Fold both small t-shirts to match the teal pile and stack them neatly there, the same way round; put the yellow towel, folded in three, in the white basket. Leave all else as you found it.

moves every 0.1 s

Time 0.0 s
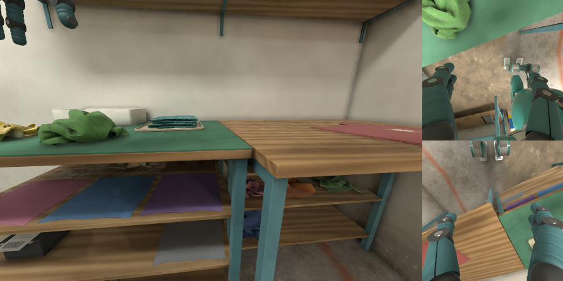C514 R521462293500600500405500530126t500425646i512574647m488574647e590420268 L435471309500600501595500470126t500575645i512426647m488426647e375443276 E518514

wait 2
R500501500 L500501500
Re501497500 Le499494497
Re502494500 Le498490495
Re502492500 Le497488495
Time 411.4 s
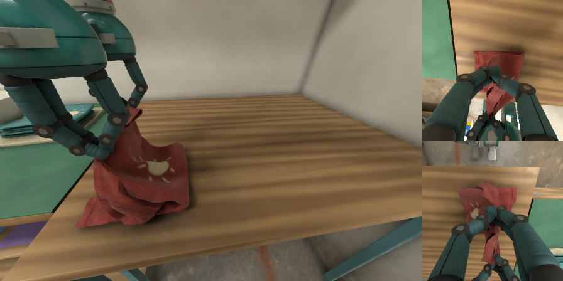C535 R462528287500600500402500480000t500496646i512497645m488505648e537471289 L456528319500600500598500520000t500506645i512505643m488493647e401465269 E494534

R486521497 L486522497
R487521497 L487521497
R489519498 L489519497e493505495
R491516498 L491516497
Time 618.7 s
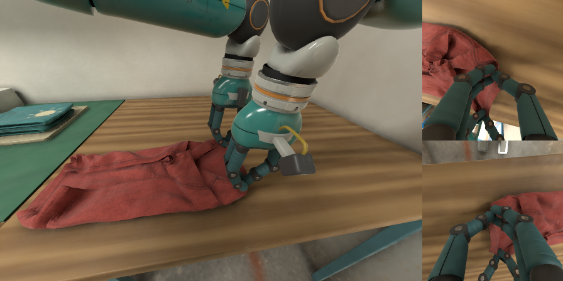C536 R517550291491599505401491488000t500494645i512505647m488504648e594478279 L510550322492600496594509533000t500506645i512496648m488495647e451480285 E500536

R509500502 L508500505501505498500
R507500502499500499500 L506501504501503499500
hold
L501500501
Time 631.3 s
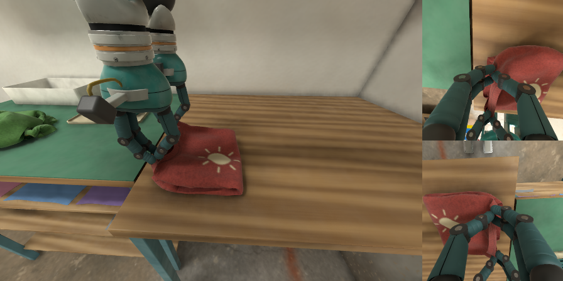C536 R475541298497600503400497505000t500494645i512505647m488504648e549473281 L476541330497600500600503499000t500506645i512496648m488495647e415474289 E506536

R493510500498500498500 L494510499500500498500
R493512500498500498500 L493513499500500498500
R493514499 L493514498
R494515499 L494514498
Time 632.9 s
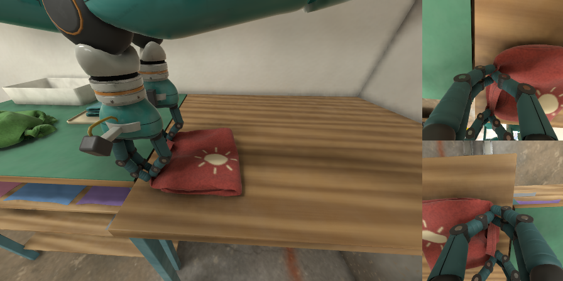C536 R470552298500600500400500505000t500494645i512505647m488504648e541480279 L471552328499600500600501499000t500506645i512496648m488495647e410479287 E506536

R497500500t500503497i500498497m500496496 L498500500t500486491i500512492m500511493
R496500500t500490500i500511499m500510498 L497500500t500505498i500493498m500493498
R497499500t500481501i500518500m500518499 L497500500t500518500i500482499m500482499
R497499500t500480502i500519501m500520500 L497500501t500520502i500478500m500480501
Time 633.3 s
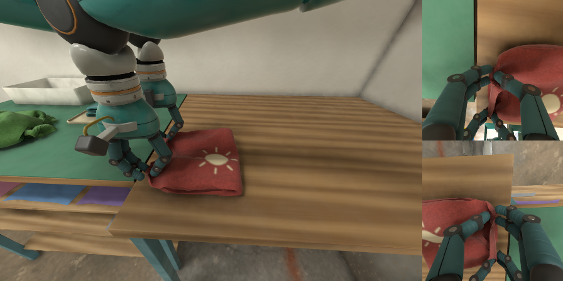C536 R469552298500600500400500505016t500483645i512516646m488515646e540480278 L470552328499600500600501499011t500515644i512487646m488486646e410479286 E506536

R497500500t500487501i500512500m500514500 L497500501t500517502m500484501
R497500500t500495500i500505500m500506500 L496499500t500507500i500492500m500493500
R497500500t500499500 L496499500t500501500m500498500
R496500500 L497500500
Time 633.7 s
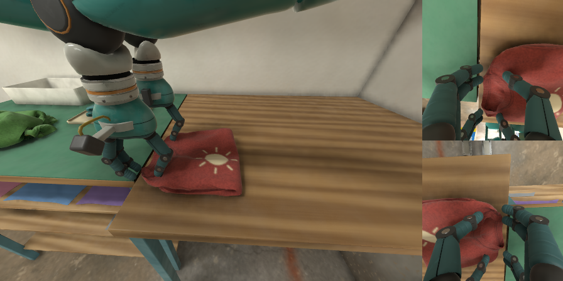C536 R467552298500600500400500505033t500474646i512524647m488524647e538480278 L469552328500600500600500499033t500526645i512475646m488476646e408479286 E506536

R496500500 L497500500i500501500
R497499501 L497500500
R498499501 L497500500
R498500500
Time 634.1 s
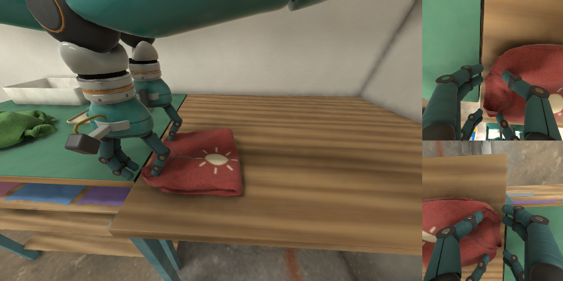C536 R466552298500600500400500505033t500474646i512524647m488524647e537480278 L467552328499600500600501499032t500525645i512476646m488476647e408479286 E506536

hold
hold
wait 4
R498505501500500496500 L498504501500501496500
R496509502500500492500 L496508502500502492500
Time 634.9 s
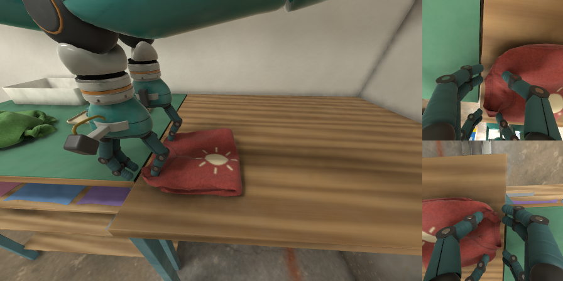C536 R466553298501600500400501505033t500474646i512524647m488524647e535480277 L467553328502600500600498498032t500525645i512476646m488476647e406479285 E506536

R494511503499500490500 L494511501500503490500
R495509503500500491500 L495510501500502491500
R497505501 L497506501500501494500
R500501501500500498500
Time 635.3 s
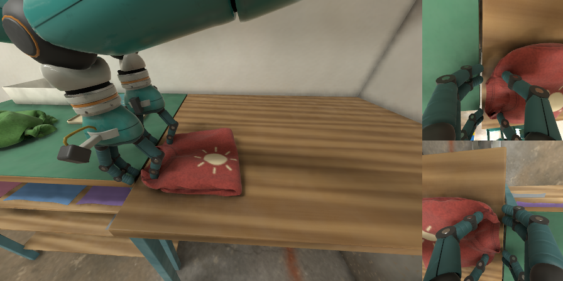C536 R464556299513599499401513505033t500474646i512524647m488524647e524481273 L466557329514599500599486496032t500525645i512476646m488476647e402482282 E506536

hold
hold
R501501500t500503500i500497500m500497500 L502500499499500499500t500498500i500502500m500502500
R502501500500500498500t500505500i500495500m500495500 L503500499t500495500i500504500m500505500
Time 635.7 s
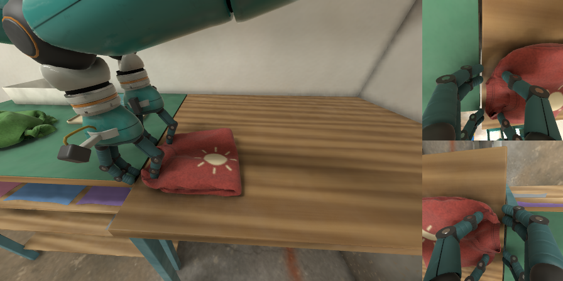C536 R464557299514599499401514505032t500475646i512524647m488524647e524481272 L466556329514599499599486496032t500525645i512477646m488476647e401482282 E506536

R503500500500500497500t500505500i500495500m500495500 L503500500500500498500i500504500
R502499500t500505500i500495500m500495500 L503500500500500497500t500495500i500504500m500505500
R503500500500500499500t500505500i500495500m500495500 L502500500t500495500i500504500m500505500
R504500500t500505500i500495500m500495500 L503500500t500495500i500504500m500505500
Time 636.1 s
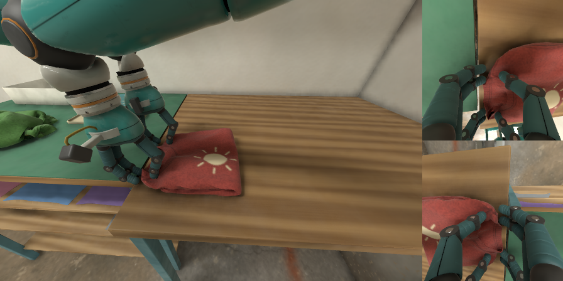C536 R466556299517599499402517505020t500481646i512518647m488518647e523481272 L467556329517598499598483496021t500519645i512481646m488482647e401483282 E506536

R504500500t500505500i500495500m500495500 L504500500t500495500i500504500m500505500
R503500500t500505500i500495500m500495500 L503500500t500495500i500504500m500505500
R503500499t500505500i500495500m500495500 L502499500t500495500i500504500m500505500
R503499500t500505500i500495500m500495500 L503499500t500495500i500504500m500505500
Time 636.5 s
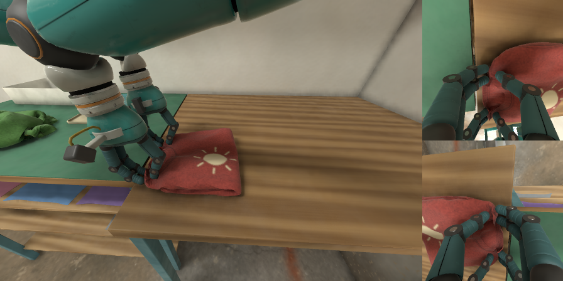C536 R467556299517599499402517505009t500487646i512512647m488512647e525481273 L468556329517598499598483496010t500513645i512486646m488487647e402483282 E506536

R503499500t500506500i500495500m500495500e501496501 Lt500495500i500505500m500505500
Rt500506500i500494500m500495500e500496501 L502500500t500495500m500505500
Rt500506500i500494500m500494500 Lt500495500i500505500m500505500
Rt500507499i500493499m500494499 Lt500495500i500505500m500505500
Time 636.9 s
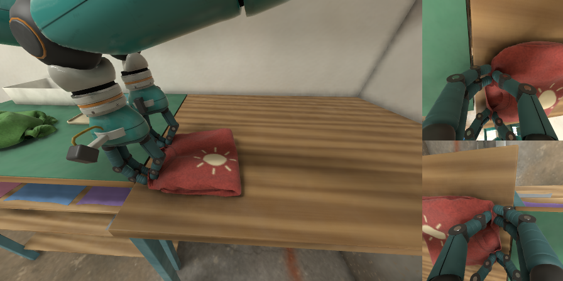C536 R468556299517599499402517505001t500491647i512508648m488508647e525480273 L469557329517598499598483496000t500507645i512490646m488492647e403483282 E506536

Rt500503499i500492499m500493499 Lt500495500i500505500m500505500
Rt500504498i500494498m500494499 Lt500496500i500505500m500506500
Rt500515493i500488494m500489495 Li500505500
Rt500526487i500481490m500482491 Li500506500
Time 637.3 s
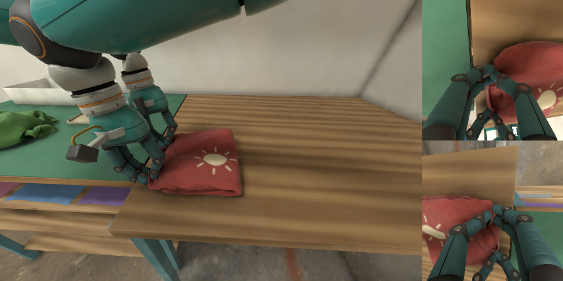C536 R468556299517599499402517505000t500490647i512506648m488506648e525480273 L469556329517598499598483496000t500504646i512495647m488496648e403483282 E506536

Rt500532480i500476486m500477486 Lt500493497i500505498m500507497
Rt500531481m500477487 Lt500482490i500512493m500515492
Lt500473483i500519488m500522487
Rt500528482m500482490 Lt500472482i500520488m500523487
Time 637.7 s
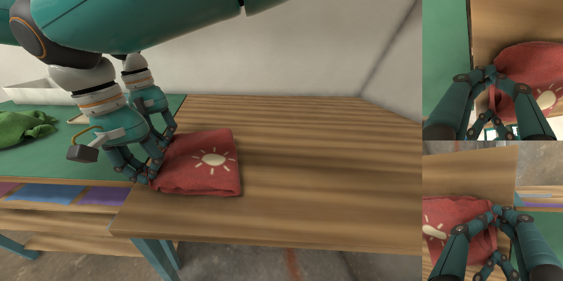C536 R468556299517599499402517505000t500494646i512506648m488501645e525480273 L469556329517598499598483496000t500501645i512498646m488498647e403483282 E506536

hold
Lt500476484
hold
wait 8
R502497500 L501497500500500501500
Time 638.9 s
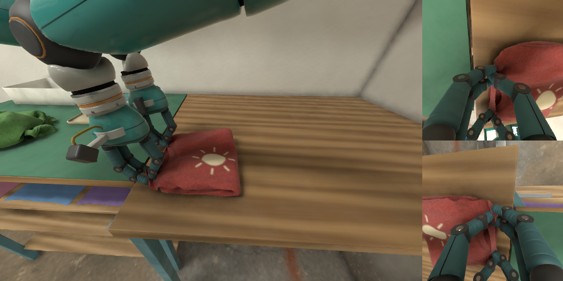C536 R468556299517599499402517505000t500494646i512506648m488501645e525480273 L469556329517598499598483496000t500499644i512498646m488501646e403483282 E506536

R503493499500500501500 L503493500500500502500
R505489500500500503500 L505488500500500503500
R506486500500500504500 L506486500500500504500
R507482500500500505500 L507482500500500505500
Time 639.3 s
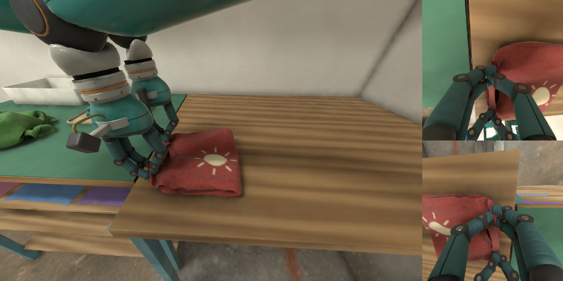C536 R470551299513599499401513505000t500494646i512506648m488501645e531478276 L471551329512599499599488496000t500498644i512498646m488501646e405481284 E506536

R508479499500500505500 L508479500500501505500
R508478499500500506500 L508478500500500506500
R508478499500500506500 L508478499501500506500
R508481500500500505500 L507481500501500505500
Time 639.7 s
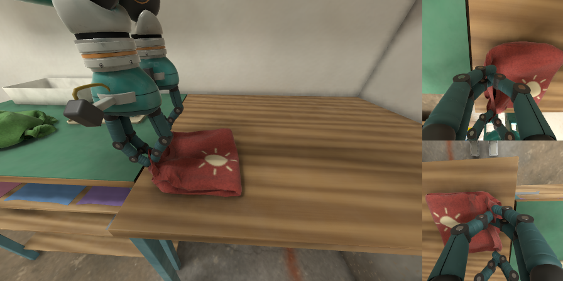C536 R473542299504600500400504505000t500494646i512506648m488501645e541474280 L474542329504600500600496495000t500498644i512498645m488501646e409475287 E506536

R506484500500500504500 L506484500500500504500
R504488499500500503500 L504488500499500503500t500507502i500498501m500495501
R503491499500500502500 L503491500500500502500
R502496500 Lt500506501i500498501
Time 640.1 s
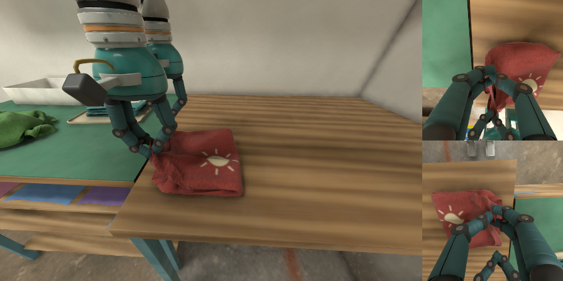C536 R475537298500600500400500505000t500494646i512506648m488501645e547471281 L476537329500600500600500495000t500502645i512497646m488498646e412472288 E506536

L501499500i500499500m500497500
R500500500 L500500500
Lt500501500i500501500m500498500
Lt500503500i500499500m500497501
hold
Li500499500
Lt500502500i500501500m500498500
Li500500501
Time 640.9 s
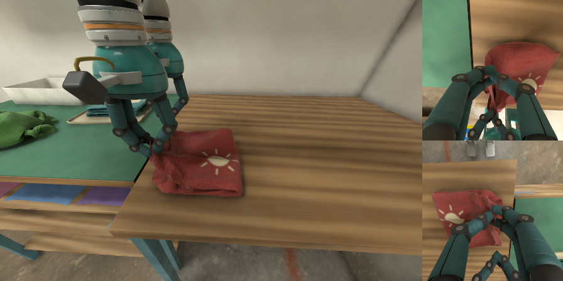C536 R475537298500600500400500505000t500494646i512506648m488501645e547471281 L476537329500600500600500495000t500503643i512497646m488499645e413472288 E506536

Li500499500m500497501
Li500499500
Lt500502500
Lm500496501
Lt500503500
Lt500503501i500498501
Lt500503501m500495502
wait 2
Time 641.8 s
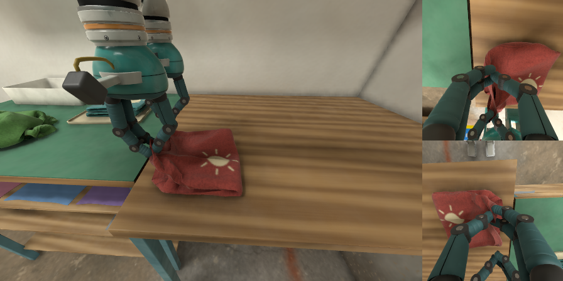C536 R475537298500600500400500505000t500494646i512506648m488501645e547471281 L476537329500600500600500495000t500505643i512497646m488495646e413472288 E506536

hold
Lm500501500
Lt500494496i500505497m500507497
Lt500484491i500513493m500515493
Lt500479487i500517490m500518490
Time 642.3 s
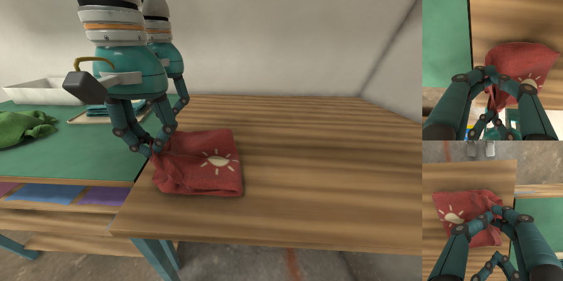C536 R475537298500600500400500505000t500494646i512506648m488501645e547471281 L476537329500600500600500495000t500503641i512498645m488498645e413472288 E506536

Lt500487493i500511495m500511494
Lt500495497i500505498m500505497
Lt500502500i500500501m500500501
Lt500506502i500497501m500497501
Lm500497501
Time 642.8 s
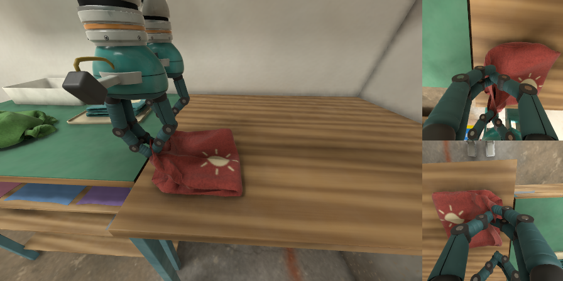C536 R475537298500600500400500505000t500494646i512506648m488501645e547471281 L476537329500600500600500495000t500504641i512497646m488497646e413472288 E506536

Li500498501
hold
Lt500499500i500501500m500502500
Lt500488494i500510495m500511495
Lt500478488i500518490m500518490
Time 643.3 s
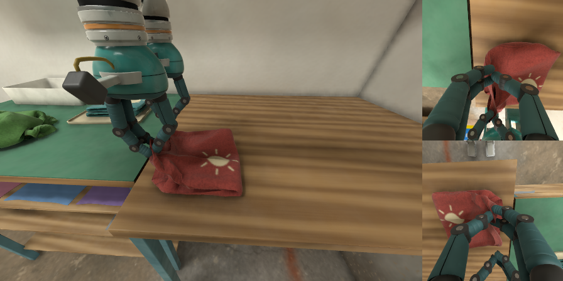C536 R475537298500600500400500505000t500494646i512506648m488501645e547471281 L476537329500600500600500495000t500505642i512497646m488497646e413472288 E506536

Lt500479488i500517490m500517490
Lt500487493i500511494m500511494
Lt500494497i500506497m500506497
L499500500t500500499i500501499m500501499
Lt500516503i500486502m500486502
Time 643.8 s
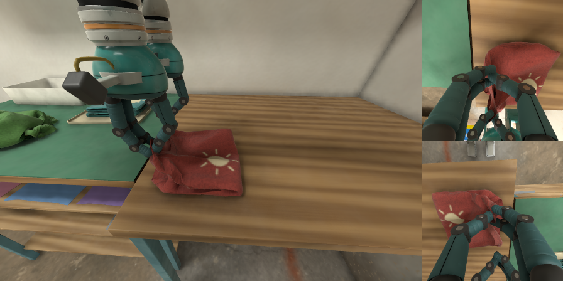C536 R475537298500600500400500505000t500494646i512506648m488501645e547471281 L476537329500600500600500495000t500502641i512498645m488498645e412472288 E506536

L498501500t500530503i500478502m500478502
L496501500i500472502m500472502
L495501500t500521501i500479501
L495501500t500509501i500488500
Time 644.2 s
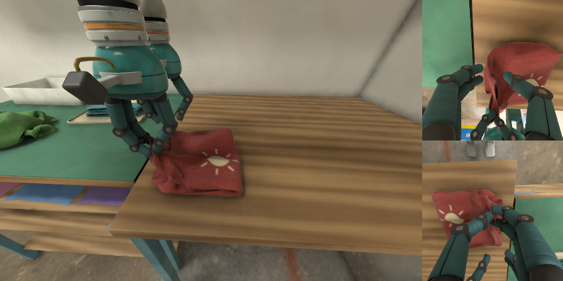C536 R475537298500600500400500505000t500494646i512506648m488501645e547471281 L475537329500600500600500495040t500530644i512473647m488473647e411472288 E506536

L495501500t500503501i500496500m500496500
L495501500
L496500500
L498500500t500499500
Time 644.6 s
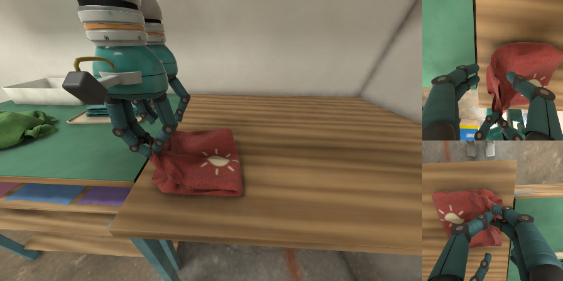C536 R475537298500600500400500505000t500494646i512506648m488501645e547471281 L473537329500600500600500495048t500533645i512469647m488469647e410472287 E506536

L499500500t500499500
Li500501499
Lt500499500m500501499
Lt500498500
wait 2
L500502500
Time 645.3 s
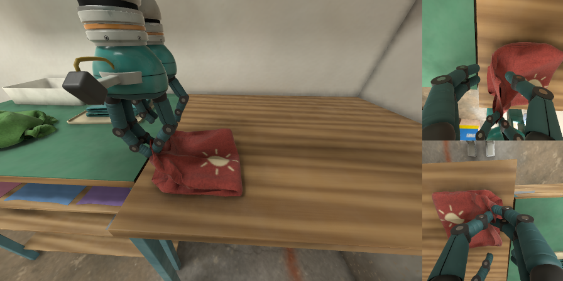C536 R475537298500600500400500505000t500494646i512506648m488501645e547471281 L472537329500600500600500495044t500531645i512470646m488470646e410472287 E506536

L500504500
L500507499
L499509499
L499512499
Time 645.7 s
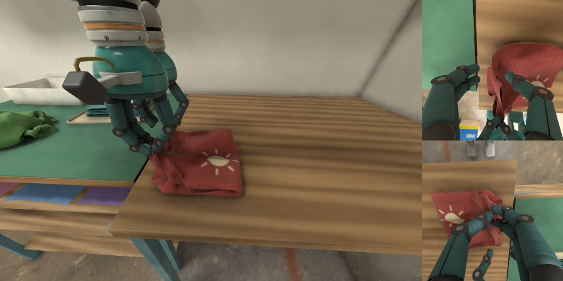C536 R475537298500600500400500505000t500494646i512506648m488501645e547471281 L472541328500600500600500495044t500531645i512470646m488470646e410473287 E506536

L499514500
L500515500
L499514500
L499513500
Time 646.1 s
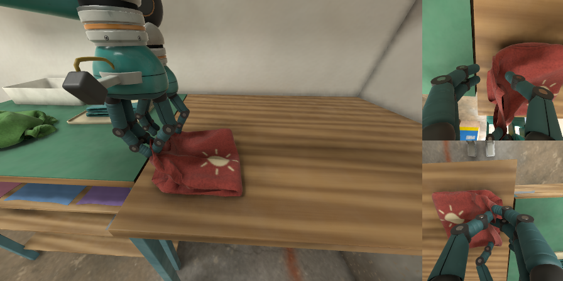C536 R475537298500600500400500505000t500494646i512506648m488501645e547471281 L472547328500600500600500495044t500531645i512470646m488470646e410476287 E506536

L499511500
L499509499
L500507499
hold
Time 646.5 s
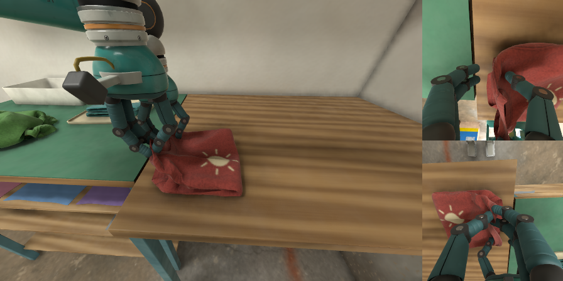C536 R475537298500600500400500505000t500494646i512506648m488501645e547471281 L472550328500600500600500495044t500531645i512470646m488470646e410478287 E506536

L500501500
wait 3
L500501500t500496500i500504500m500504500
L501502500
L501503499t500496500i500504500m500504500
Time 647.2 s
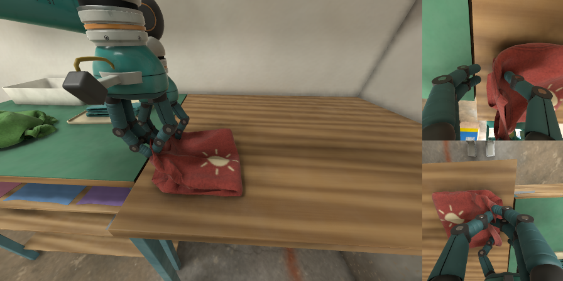C536 R475537298500600500400500505000t500494646i512506648m488501645e547471281 L472551328500600500600500495039t500528645i512472646m488472646e410479287 E506536

L501503499t500496500i500504500m500504500
L501502499t500496500i500504500m500504500
L501502499t500496500i500504500m500504500
L501502499t500496500i500504500m500504500
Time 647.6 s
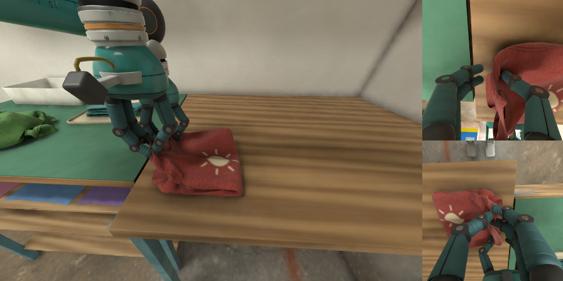C536 R475537298500600500400500505000t500494646i512506648m488501645e547471281 L472552328500600500600500495030t500524645i512476646m488477646e410479287 E506536

L502501500t500496500i500504500m500504500
L502500500t500496500i500504500m500504500
L502500500t500496500i500504500m500504500
Lt500496500i500504500m500504500
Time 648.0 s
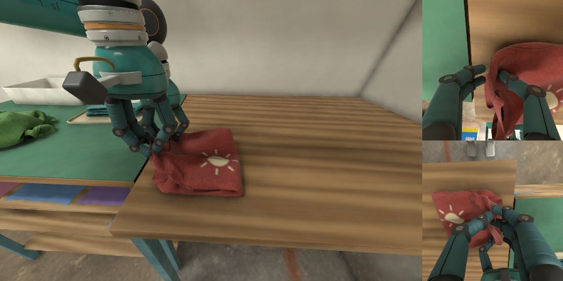C536 R475537298500600500400500505000t500494646i512506648m488501645e547471281 L473552327500600500600500495021t500519645i512481646m488481646e411480287 E506536

L502500500t500496500i500504500m500504500
L502500500t500496500i500504500m500504500
L503501499t500496500i500504500m500504500
L503501499t500496500i500504500m500504500
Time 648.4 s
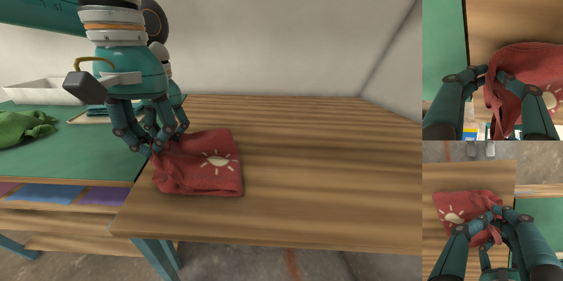C536 R475537298500600500400500505000t500494646i512506648m488501645e547471281 L474552327500600500600500495012t500515645i512485646m488486646e412480287 E506536

L503500499t500496500i500504500m500504500
Lt500496500i500504500m500504500
Lt500496500i500504500m500504500
Lt500496500i500504500m500504500
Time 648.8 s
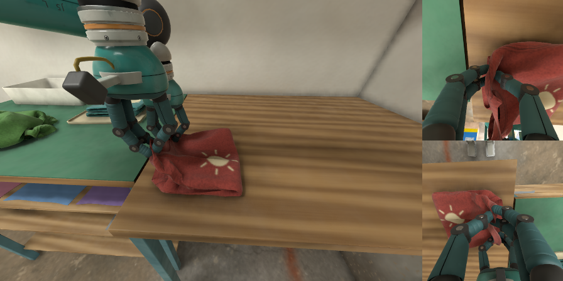C536 R475537298500600500400500505000t500494646i512506648m488501645e547471281 L475552327500600500600500495003t500510645i512490646m488490646e412480287 E506536

Lt500496500i500504500m500504500
Lt500496500i500504500m500504500
Lt500496500i500504500m500504500
Lt500495500i500505500m500505500
Lt500494500i500506500m500506500
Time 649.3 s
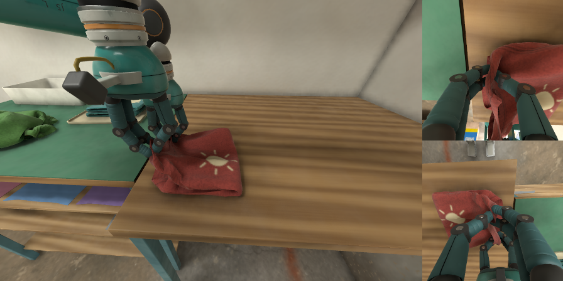C536 R475537298500600500400500505000t500494646i512506648m488501645e547471281 L475552327500600500600500495000t500507646i512493647m488493647e412480287 E506536

Lt500499499i500507499m500507499
Lt500491496i500507497m500507497
Lt500480489i500515492m500515492
Lt500470483i500521488m500521488
Lt500469481i500524487m500524487
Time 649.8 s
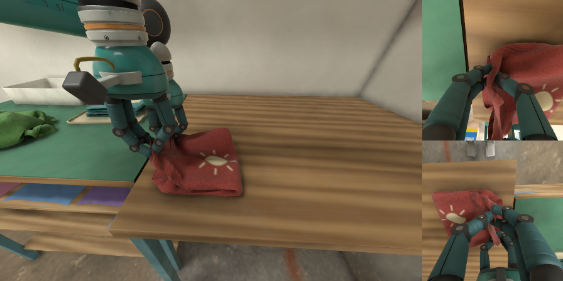C536 R475537298500600500400500505000t500494646i512506648m488501645e547471281 L475552327500600500600500495000t500506646i512495647m488496647e412480287 E506536

Lm500523487
hold
L500499501
R500499500 L501495501
R500498499 L503490502
R502495499 L505484503
